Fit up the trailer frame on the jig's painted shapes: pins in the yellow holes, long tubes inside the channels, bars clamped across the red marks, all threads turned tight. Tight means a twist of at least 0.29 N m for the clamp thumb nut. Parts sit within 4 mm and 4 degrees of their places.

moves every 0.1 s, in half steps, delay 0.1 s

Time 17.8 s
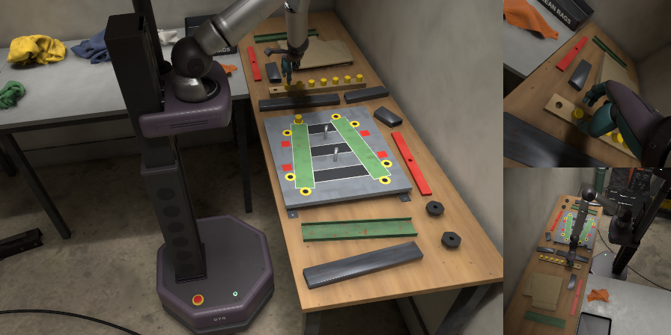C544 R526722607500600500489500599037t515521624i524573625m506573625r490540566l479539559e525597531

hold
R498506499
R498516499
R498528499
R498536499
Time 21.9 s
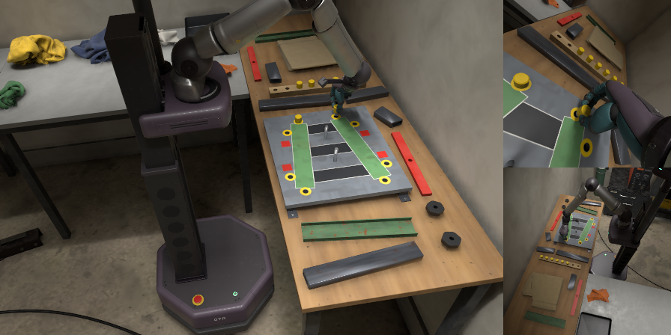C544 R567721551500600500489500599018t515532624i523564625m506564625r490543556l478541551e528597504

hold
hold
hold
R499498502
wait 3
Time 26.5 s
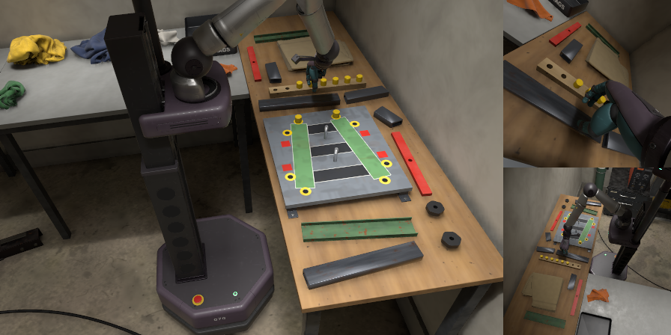C544 R548720590500600499489501599037t514521625i524573626m506573626r490540566l479539560e525595523

R446508598e495520559
R458506575e496518546
R472504552e493512536
R485502527e496508520
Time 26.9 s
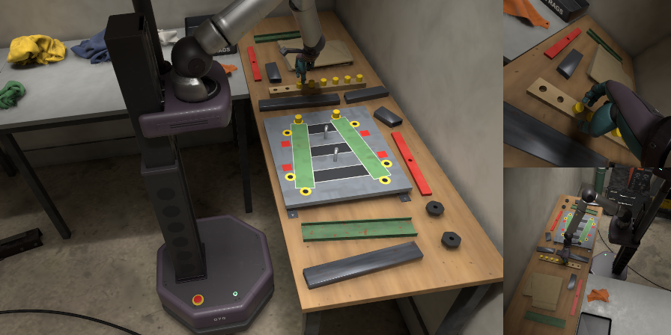C544 R539722606500600499489501599037t514521625i524573626m506573626r490540566l479539560e524597533

Re498504509
R497498500
hold
hold
R498506499
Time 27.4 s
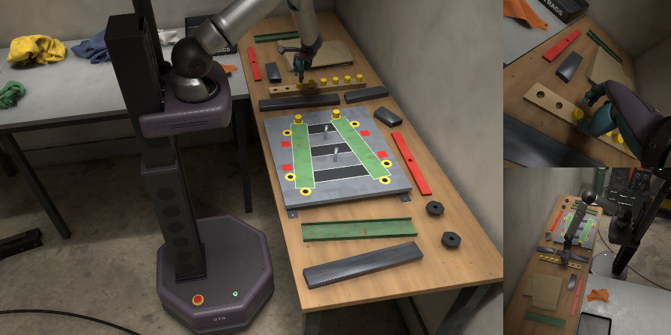C544 R538722609500600500490500599037t514521625i524573626m506573626r490540566l479539560e523598536

R500514497
R500528497
R500536497
R500536497
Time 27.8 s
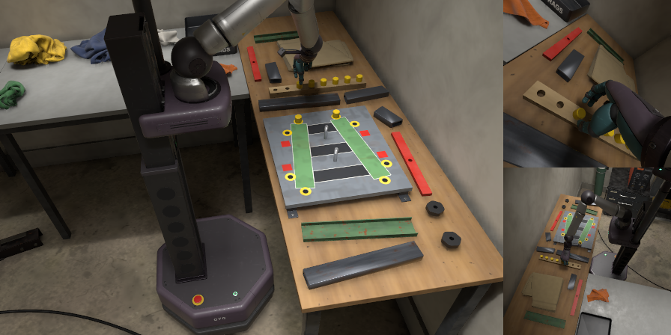C544 R538725609500600500489500599037t514521625i524573626m506573626r490540566l479539560e524600536

R500526497
R498514499
hold
hold
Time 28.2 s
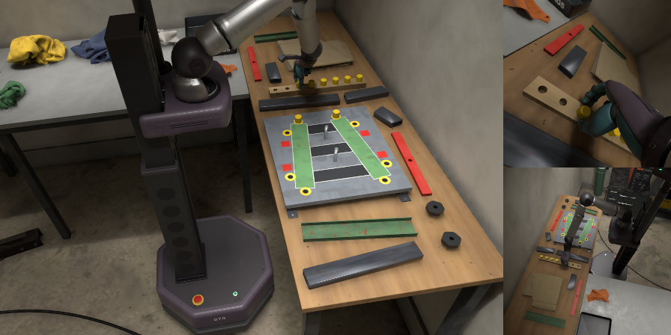C544 R539730609500600500490500599037t514521625i524573626m506573626r490540566l479539560e526605536

Rt501506500i500494500m500494500
Rt501502500i500497500m500498500
Rt501508499i500496499m500496499r500500499l500500499
Rt500505500i500494500m500494500r499500500
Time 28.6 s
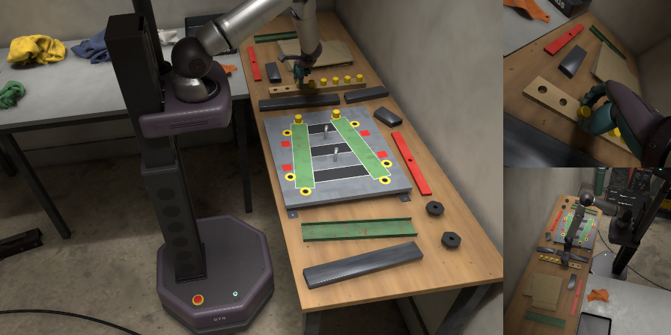C544 R539730609500600500489500599030t515525625i524569626m506570626r490540566l479539560e527605536

Ri500495500m500495500
Rt500503500m500495500r500500501
Rt500501500i500495500m500498500
Rt500506498i499497499m500497499r500500499
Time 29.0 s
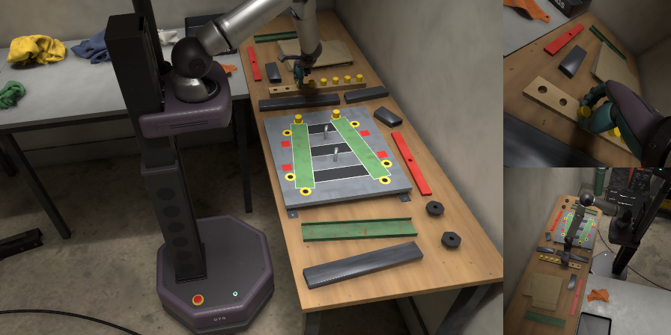C544 R539730609500600500490500599021t515529625i524565625m506565626r490540566l478539559e527605536

Rt501512496i499495498m500494497r500500497l501501498
Rt501515496i499495498m500493497
Rt501511497i499496499m500495498r500500497l501501497
R497490497i499495499m500494498r500500497
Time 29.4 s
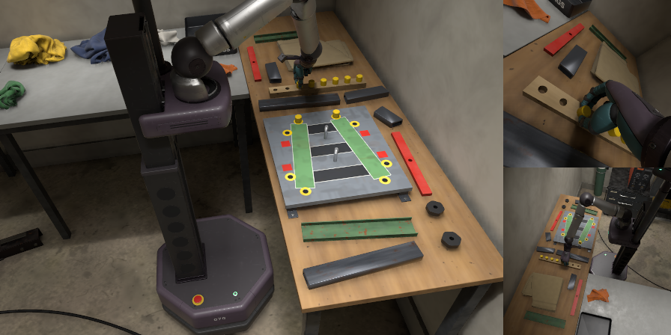C544 R539730609500600500489500599018t515531624i524563625m506564625r490540564l479540557e527605536

R497480497r500500497l500500498
R497468497i499494498r500500497l500500498
R498464496
R496468486t501512497r500501497l500501498
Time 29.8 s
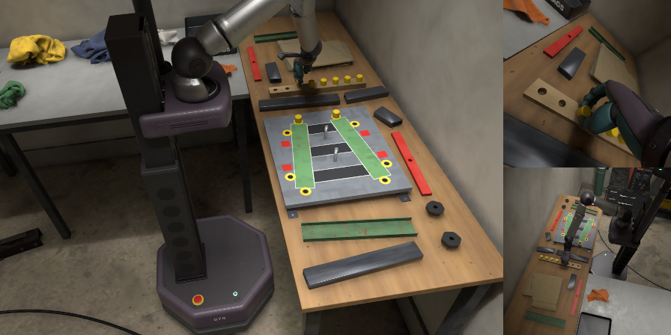C544 R538727609500600500490500599018t515530624i523563625m507564625r490540560l479540555e525603536

R495478472t501513496i499494498m499493497l500501498
R488480446t501515495i499493498m499492497r500501498l500501498
R482478422r500501498l500501498e509476424
R474472397t501515495i499492498e508468400
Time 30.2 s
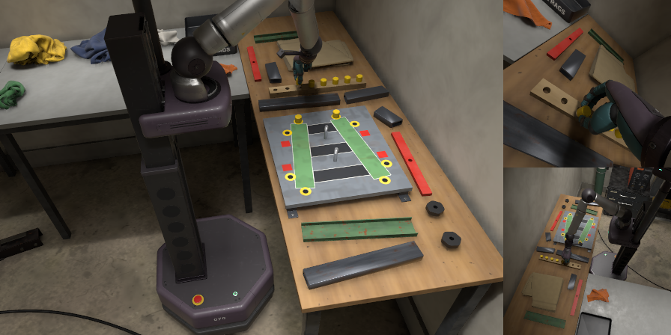C544 R537723603500600500490500599018t515531624i523563625m506564625r490541558l478541552e524598533

R470470383r500501499e500466391
R471468376e489460392
R469468375e480460397
R469468375m500491497r499501499e471458400
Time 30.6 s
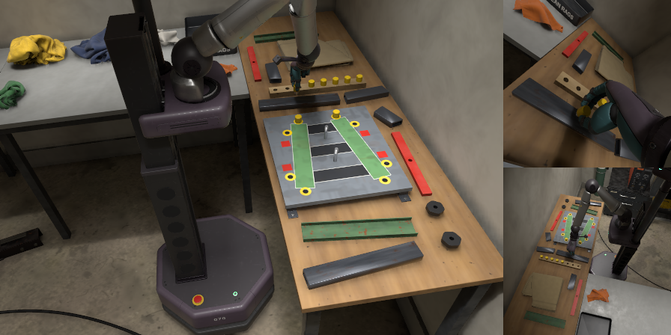C544 R533718583500600500490500599017t515531624i524563625m506564625r490542556l478542551e525592514

R468468376e463458407
R470472383e460462420
R474476394e459464434
R478484411e463474448
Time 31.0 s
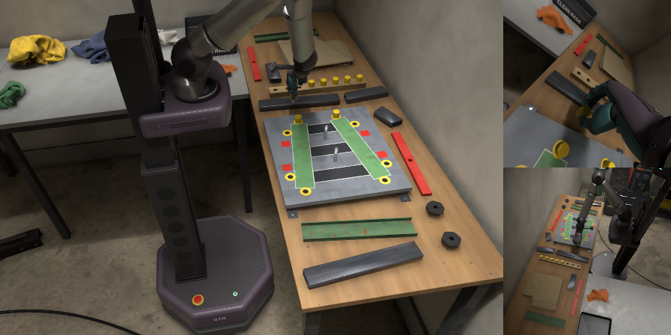C544 R528713563500600500490500599017t515531624i524563625m506563625r490542556l478542551e519585497

R480492424e471482457
R483496433e477488462
R483500436e480492465
R485508437e487500463
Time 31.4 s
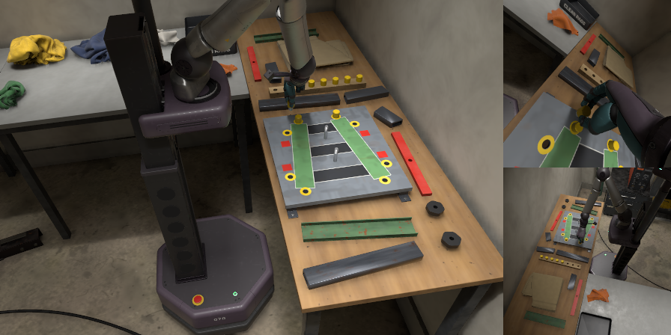C544 R525712549500600500489500599017t515531624i524563625m506563625r490542556l478542551e513582488

R483518436e492510460
R483532433e501524452
R482544431e507536445
R485540440e507534451
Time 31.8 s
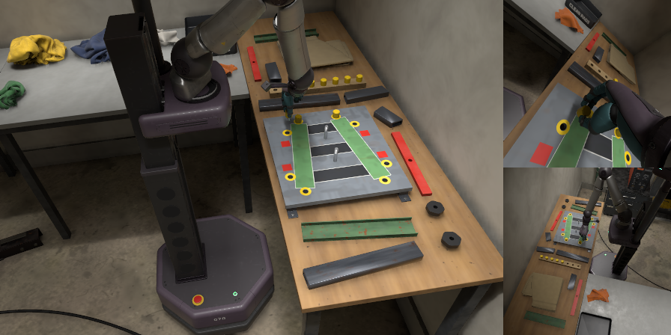C544 R522715538500600500490500599017t515531624i524563625m506563625r490542556l478542551e512583480

R488530456e504526467
R492514478500500500500e501514483
R495506491e501506496
Re502502501
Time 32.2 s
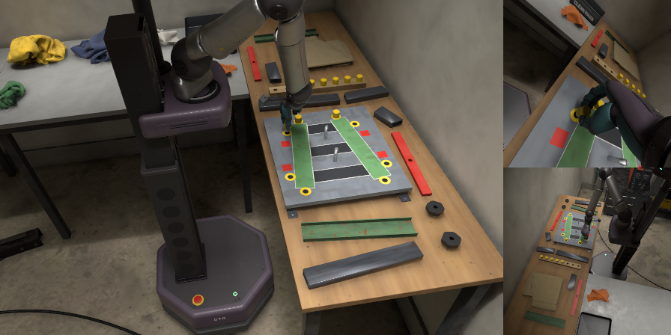C544 R521721531500600500490500599017t515531624i524563625m506563625r490542556l478542551e513588473

hold
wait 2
R498500499
R500502500
R500506500
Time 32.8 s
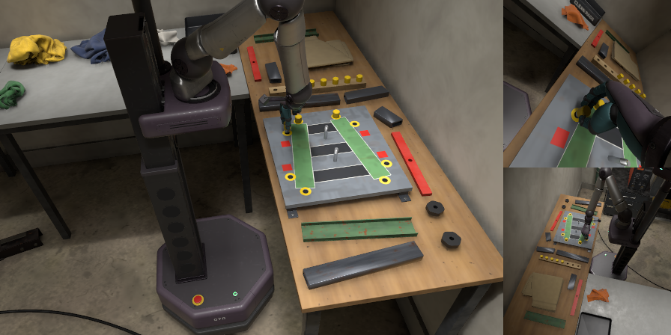C544 R521721531500600500490500599017t515531624i524563625m506563625r490542556l478542551e513588473

R498508499
R498510499
R498512499
R497514500
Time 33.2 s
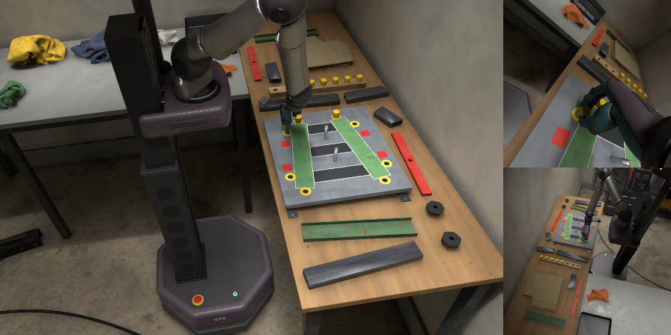C544 R521722531500600500490500599017t515531624i524563625m506563625r490542556l478542551e514590472

R497514500
R498512499
R498512499
R498510499
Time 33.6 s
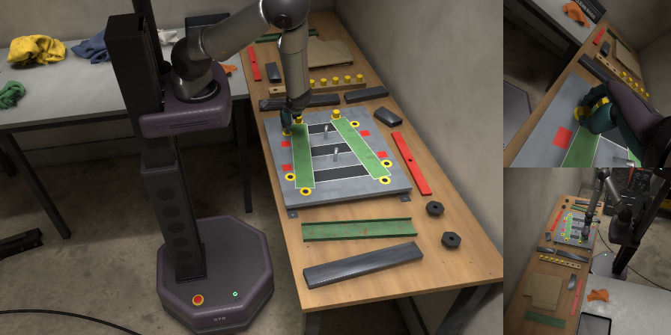C544 R521725531500600500490500599017t515531624i524563625m506564625r490542556l478542551e515592471

hold
R498502499
hold
hold
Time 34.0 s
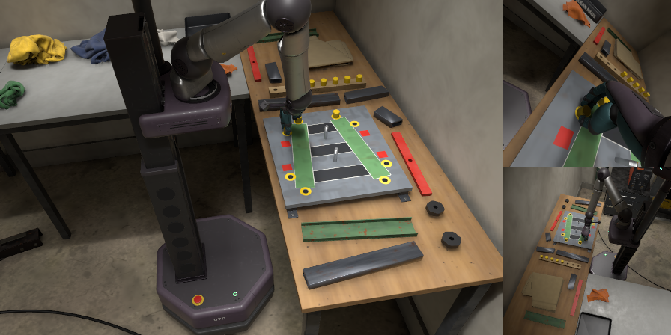C544 R521726531500600500490500599017t515531624i524563625m506563625r490542556l478542551e516594470

Rt501508498i499496499m500495498
Rt500501500i500499500m500499500
Rt500498500i500502500m500502500
Rt500496500i500504500m500504500
Rt500494500i500507500m500507500r500499502l500499501
Rt500494500i500507500m500507500r500499504l501498503
Rt500496500i500504500m500504500l501497504
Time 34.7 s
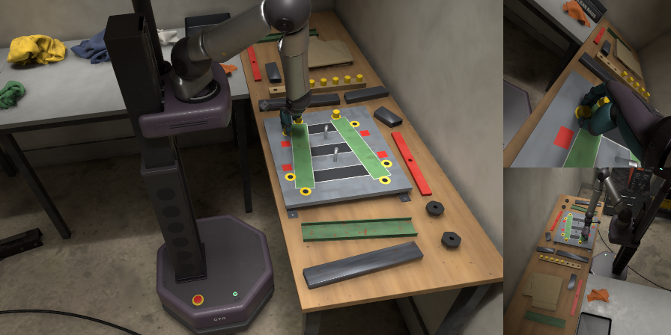C544 R521726531500600500490500599026t515526624i524567625m506568625r490542556l478542551e516594470

Rm500501500r500499506l501499505
hold
Rr500499504l500500502
R499492502r500500502l500500502
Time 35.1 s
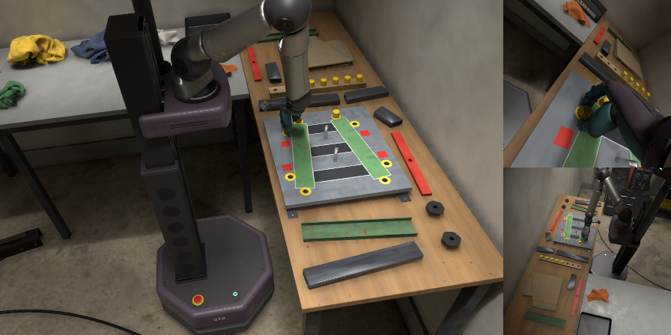C544 R521726531500600500490500599034t515523624i524571625m506571625r490540563l479540557e516594470

R499482502r500500502
R501468508t500498500i500502500m500502500r500500502
R508454525l501500501
R517450551
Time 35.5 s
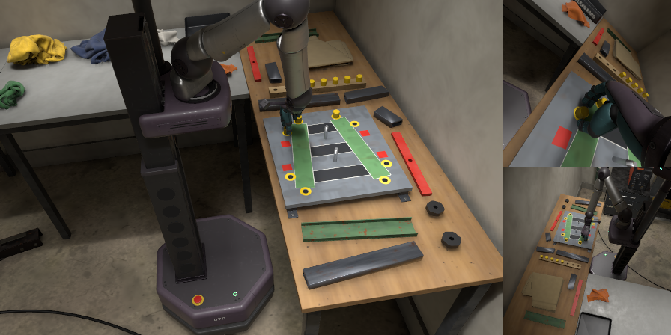C544 R521724531500600500490500599034t515522624i524571625m506572625r490540565l478539558e515591472

R530464583
R539482606e528498573
R543494617
R546500619
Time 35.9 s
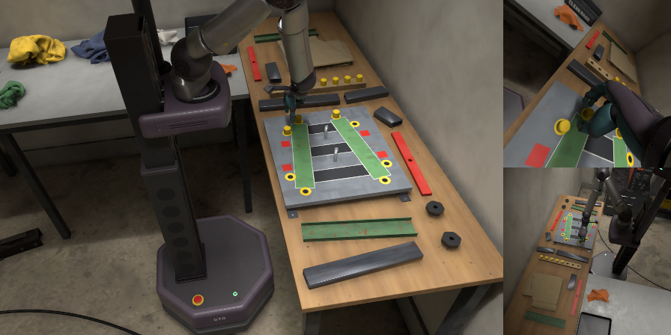C544 R526717543500600500489500599037t515521624i524573625m506573625r490540566l479539559e516586483

R545502621
R545504621
R545504621e527524596
R545506618e521526596
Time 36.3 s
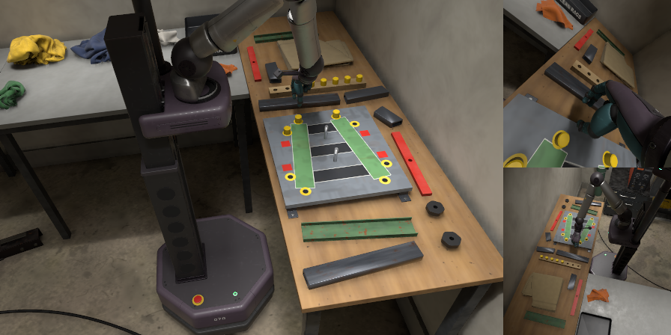C544 R534718565500600500489500599037t515521624i524573625m506573625r490540566l479539559e522589500

R545508618
R545510618
R545512618
R543510614
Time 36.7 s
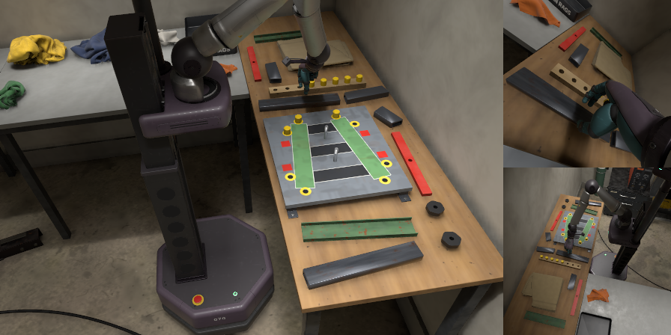C544 R542720586500600500490500599037t515521624i524573625m506573625r490540566l479539559e525593518

R541510607e498540590
R533506588
R525504563
R515502538
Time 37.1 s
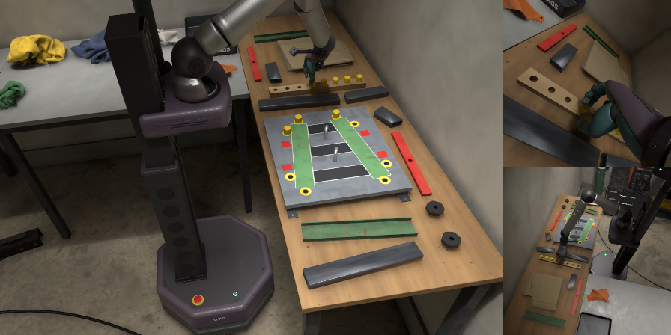C544 R549722605499600500489500599037t515521624i524573625m506573625r490540566l479539559e524599535

hold
hold
hold
hold
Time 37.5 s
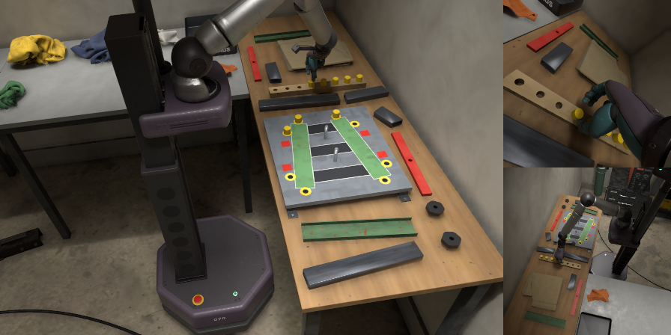C544 R551722610500600500490500599037t515521624i524573625m506573625r490540566l479539559e524602539

R498498499
hold
R498504499
R497512497
R497526497
R497536497
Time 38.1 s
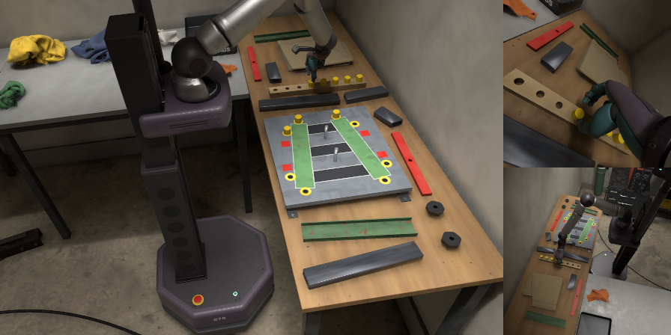C544 R551724610500600500490500599037t515521624i524573625m506573625r490540566l479539559e524602539

R500536497
R500528497
R500516497
hold
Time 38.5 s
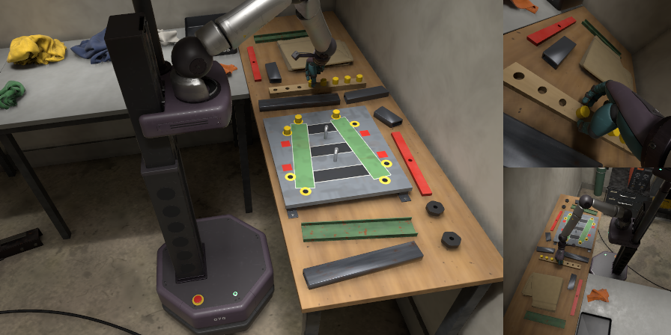C544 R551730610500600500490500599037t515521624i524573625m506573625r490540566l479539559e526607540

hold
Rt500504501i500495500m500495500
Rt500511501i500488500m500488500
Rt500512500m500488500
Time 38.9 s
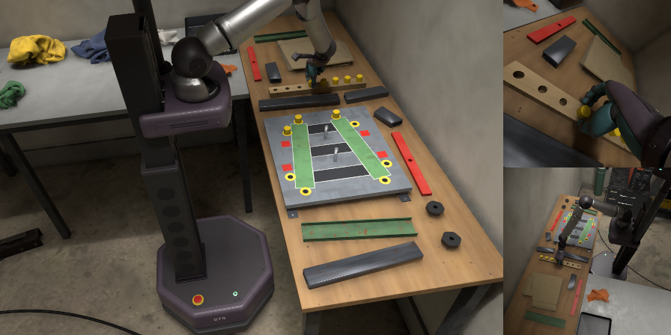C544 R551730610500600500490500599033t515522624i524570625m506571625r490540566l479539559e526608540

Rt500505499i500498499m500497499
Rt501509497i499497499m500497498r500500498l500500498
Rt502515495i499494498m500494497r500500497
Rt502515495i499492498m500492497l501500497
